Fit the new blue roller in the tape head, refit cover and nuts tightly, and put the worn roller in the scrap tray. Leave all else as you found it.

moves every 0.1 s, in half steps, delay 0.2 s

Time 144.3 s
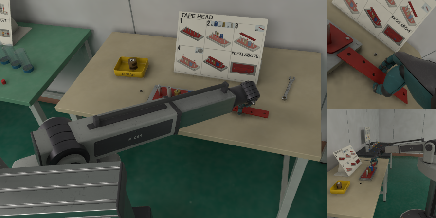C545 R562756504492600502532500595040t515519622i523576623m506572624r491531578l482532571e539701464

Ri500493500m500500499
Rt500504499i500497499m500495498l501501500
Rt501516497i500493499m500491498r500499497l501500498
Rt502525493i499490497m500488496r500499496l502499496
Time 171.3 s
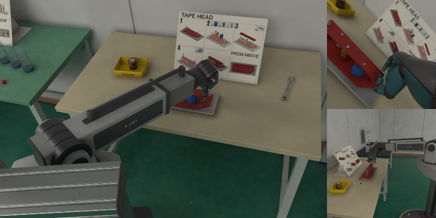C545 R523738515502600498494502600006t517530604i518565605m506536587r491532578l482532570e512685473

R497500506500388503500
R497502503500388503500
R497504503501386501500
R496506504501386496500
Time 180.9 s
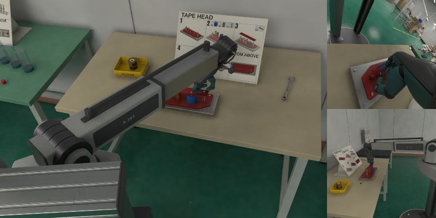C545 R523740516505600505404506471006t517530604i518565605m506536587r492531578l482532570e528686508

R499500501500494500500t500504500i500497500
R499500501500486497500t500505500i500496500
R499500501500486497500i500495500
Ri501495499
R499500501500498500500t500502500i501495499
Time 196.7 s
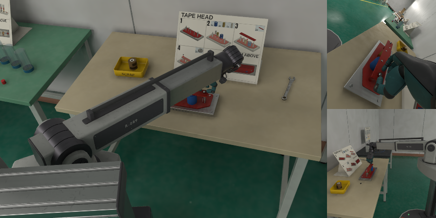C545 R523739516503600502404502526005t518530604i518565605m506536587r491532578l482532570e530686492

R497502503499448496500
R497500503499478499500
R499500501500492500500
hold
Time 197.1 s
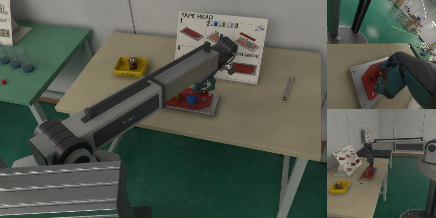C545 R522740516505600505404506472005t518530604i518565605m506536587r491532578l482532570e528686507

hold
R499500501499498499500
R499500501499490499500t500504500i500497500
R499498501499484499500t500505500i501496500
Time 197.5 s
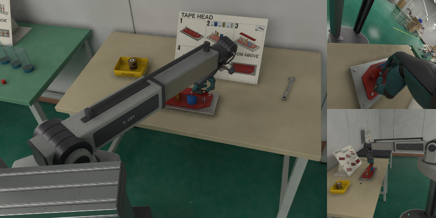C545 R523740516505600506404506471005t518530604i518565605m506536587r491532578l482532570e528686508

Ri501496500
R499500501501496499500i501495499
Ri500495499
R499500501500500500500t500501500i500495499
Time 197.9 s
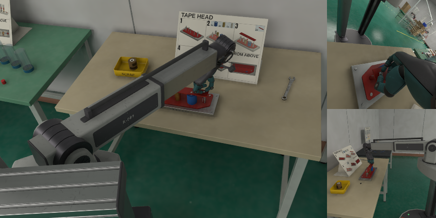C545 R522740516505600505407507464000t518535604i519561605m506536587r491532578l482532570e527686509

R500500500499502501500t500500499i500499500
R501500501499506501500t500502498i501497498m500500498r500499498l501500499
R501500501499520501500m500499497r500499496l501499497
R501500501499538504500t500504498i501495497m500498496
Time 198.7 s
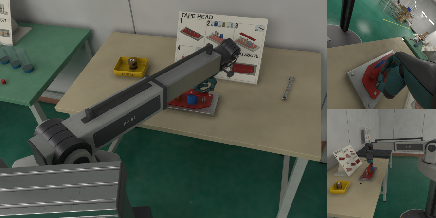C545 R523740516504600502400503502000t518536604i519558603m506534582r492530574l482531566e530687504

R501502499500614503500i501492496m500499496r500499496l501500497
R500502497500614500500t500507496m500499496r500499496
R500504497500614500500t500508495i501491495m500500497r500500496l501500498
R499504499501614499500t501509494m500500497l501500498
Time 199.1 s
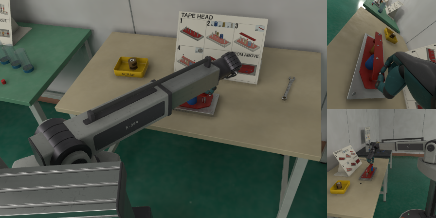C545 R524740516500600499434501576000t518537604i520557604m506533577r492529570l483531562e527687485

R499504499500616497500t501510494i502490494m500500497r500500497l501500498
R497504497500614497500m500500497r500500497l501500498
R497506497500608497500
R496506499499602499500t501511493i499490494m500500497r500500497l501500498
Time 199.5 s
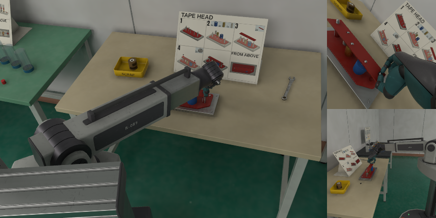C545 R524740515499600499513501599000t518536604i521557604m507533574r492529567l483531559e508687472

R496506499497600497500
R494506500497598497500
R494506500499602496500
R493506501497608497500
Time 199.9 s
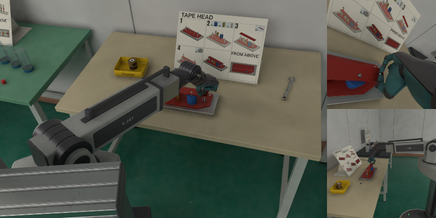C545 R523740514499600500583501556000t518537604i523557604m507533570r493529564l483531557e487686477

R494506503497612497500
R496506504497614497500
R496506504496614499500
R497506506497614500500
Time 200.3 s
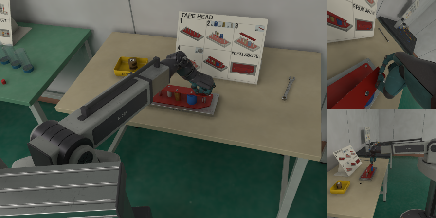C545 R522740514500600501599500489000t518537604i523557604m507533570r493529564l483531557e481686490

R499504507497594500500
R500504506497550500500t503511493r499500498
hold
hold
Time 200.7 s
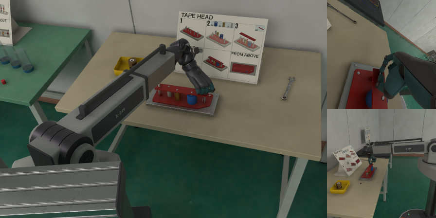C545 R522740515501600501567500426000t517537604i523557604m507533570r493529564l483531557e486687510

R500500503500500500500
hold
hold
hold
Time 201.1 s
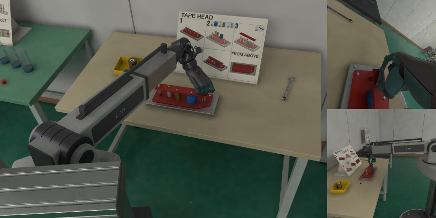C545 R522740515501600501565500424000t518537604i523557604m507533570r492529564l483531557e487687512

hold
Rt504511492i498489493
hold
R499500501
Ri500490494
Rt502509494i500491495r500500499
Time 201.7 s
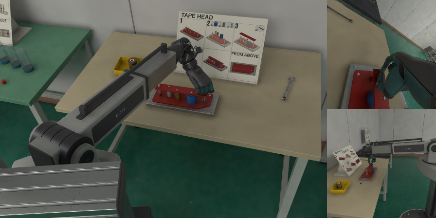C545 R522740515501600501566500424000t518537604i521557604m507533570r492529564l483531557e487687512

R499502501t500504498i500497498l501500500
R500504503499498501500t499500500i501500500r499500500l499500500
R501504501499494501500t499499500i501501500r499500500l500500501
R500502500499490501500r499500500l501500500
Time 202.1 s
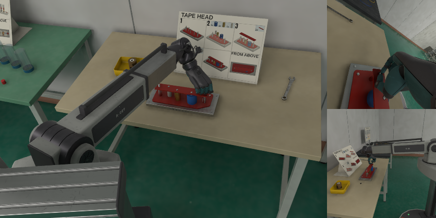C545 R522740515500600500566500425000t519537604i519558604m507533570r492529564l483531556e487687512

R500498500500480500500t500498500i500502501r501500500l501500500
R500496500500464500500t500497500i500503501
R500496500500436500500t500494501i500507501m500500504r500500503l500500503
R501498499500412500500i499506501m500502508r499501506l500500504
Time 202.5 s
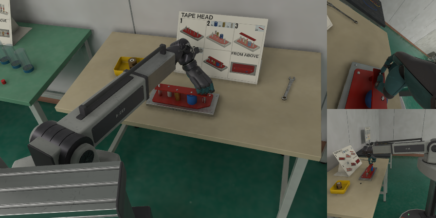C545 R522740515500600500574500433000t519535604i520559604m507533570r492528564l483531556e486687510

R504502499501398499500t499498499m500502509l500501509
R504506499503398500500t499500499m500503509r499502509l500500505
R503504500501426499500i499500500m500502507l500501508
R500502500501460499500m500501506r500502506
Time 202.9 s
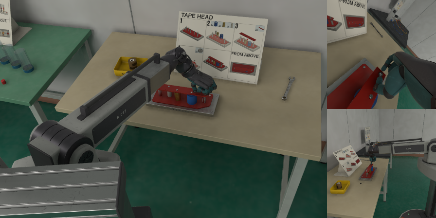C545 R522740514500600499600500491005t518530605i519565605m507534578r492529570l482531562e481686496

R500502500503484500500m500501505l500501506
R500502500501494501500m500500502l500501502
R501500501500498500500m500500502r500500501l500501502
R500500503
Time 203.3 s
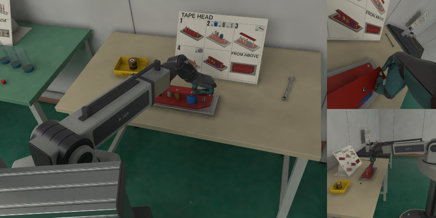C545 R522740514500600500598500519005t518530604i518565605m507536586r492532577l482532569e481687486

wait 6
R501500501
hold
hold
hold
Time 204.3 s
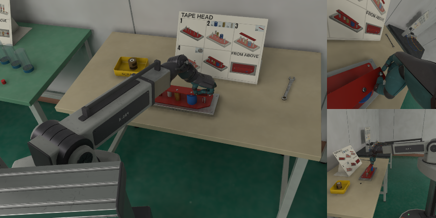C545 R523740514500600500598500519005t518530604i518565605m507536587r492532578l482532570e481687485

R501504501500504500500t500503500i500496499
R501504501500506500500t500505500i500495499
R501504501i501495499
Ri501495499
Rt500497500i501495499
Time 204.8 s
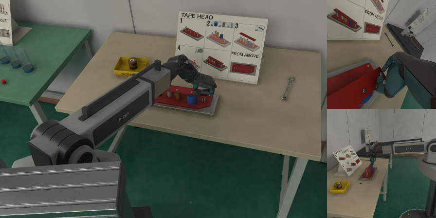C545 R523741514500600500599500517000t518534604i518562605m507536587r492532578l482532570e482687486

R500502503i500495499
Rt500502498i500497498m500500499r500500499
R499502501500502500500t501510495i502492495m500499497r500499496l501499497
R499502501500516500500t502516492i503487491m500498496l501499496
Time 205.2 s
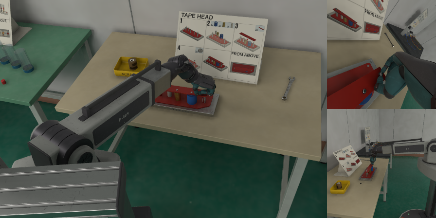C545 R523741514500600500599500517000t518532604i519557604m507536587r492532578l482532570e482687486

R499500501500530500500t502515491i503486490m500498496r500499496l502499496
R497502503499536499500t502518490i503486491m500498496r500499496l502500496
R497502503499536499500i503486491m500498496r500499496l501500496
R500504503500536500500t502517489m500499496r500499496l501499496
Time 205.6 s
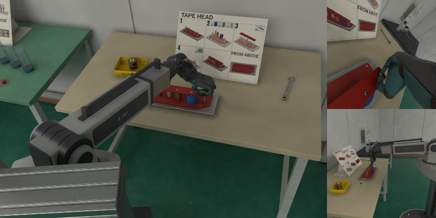C545 R523741514500600500600500502000t517535604i520556602m507534583r492531575l483531566e481687489

R500504503500538500500m500499496r500499496l501499496
R500504503499538501500m500499496r500499496l501500496
R499504501499536501500m500499496r500499496l500500497
R499504501497536500500m500499496r500499496l500500498
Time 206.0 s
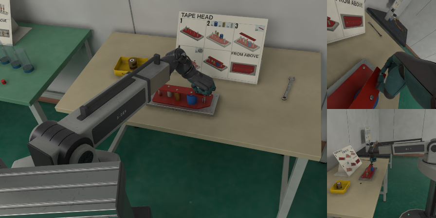C545 R522741514500600501597500476000t517536605i519556603m507533578r492529570l484530561e481687495

R500504503499538499500t503516488m500499496r500500496l500500498
R500504503500538500500
R500504503499538501500m500500497r500500497
R500504503499538501500
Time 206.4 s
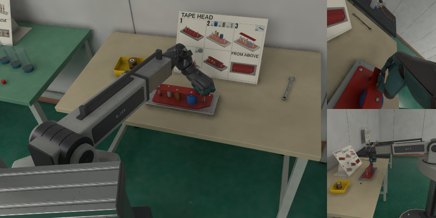C545 R522741514501600500587500451000t517536605i519556603m507531573r492528566l483531557e482688503

R499504504500536500500
R499504504500536500500m500501498r500501498
R499504504499538501500
R500504503499538501500
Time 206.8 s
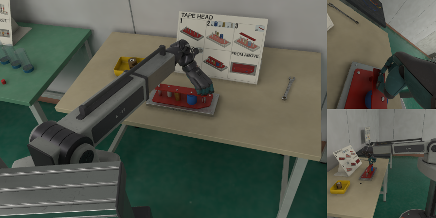C545 R522741514501600500571500429000t516536605i519557603m507532571r492528565l483531556e486688509

R500504503500538500500
R499504504500538500500
R499504504501536499500t505517487
R500504503501524499500
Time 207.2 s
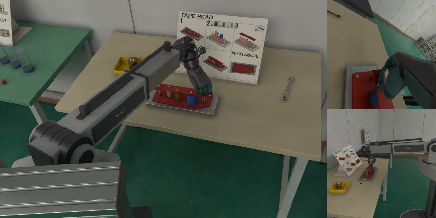C545 R522741515501600500549500413000t515536605i519557604m507532570r492529564l483531556e491688515

hold
hold
R500500503500500500500
Rt506517486i503486491
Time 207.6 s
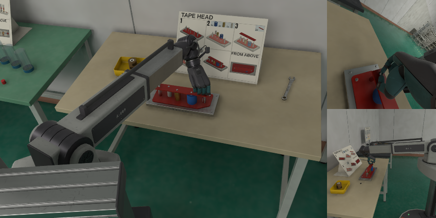C545 R522741515501600501537501407000t515536606i519557604m507532569r492529564l483531556e494688518

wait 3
R503502503t505514490i502489494
R503502503499500501500t502505497i501496498r500500499
Rt500499500i500501500r500500499
Rr499500500
Rt500498500r499500500
Ri499502501r500500499
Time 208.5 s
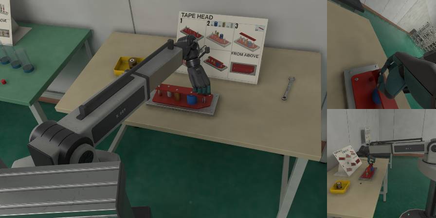C545 R522741515501600501537500407000t515536606i519557604m507532569r493529564l483531556e494688518

R500500503t500496500i499504501r500500499
Rt501494500i499509502m500500503r500500503l500500503
Rt502496499i499509502m500502507r499501506l500500508
Rt502499499i499504501m499502512l500500506
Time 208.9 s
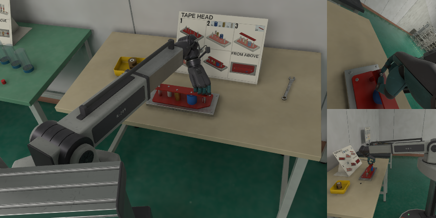C545 R522741515501600501537500407000t515533606i519560604m507532570r492529565l483531556e494688518

Rm499502511l499501509
R500486500r500501503
R499468501m500501505r500501503
R486454508500492500500m500501503r500501503l500502503
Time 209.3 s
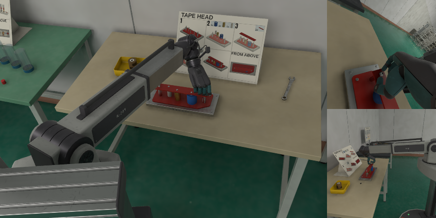C545 R522740515501600501537500407005t517530605i518566606m506534582r492530572l482531564e494688518

R467450515500480500500m500501503r500501503l501501502
R437464528500462500500m500501502l501501502
R412484539500442500500m500501502r500500502
R399496545500428500500m500501501l500500502
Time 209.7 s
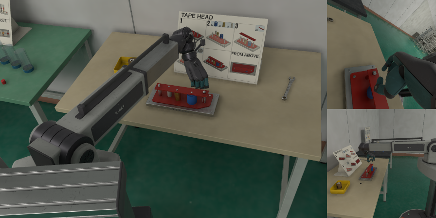C545 R517731517501600501547500411005t517530604i518566606m506535585r492531576l482532568e490680518

R399500545500420500500
R405502543501416501500
R408500540501414501500
R410500540501414501500
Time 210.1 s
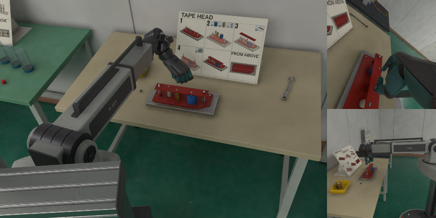C545 R496730527501600500586500448006t517530604i518566606m506536586r492531578l482532570e464678516

R413500540501416501500
R415502539501416501500
R415502539501414501500
R412502539501414501500
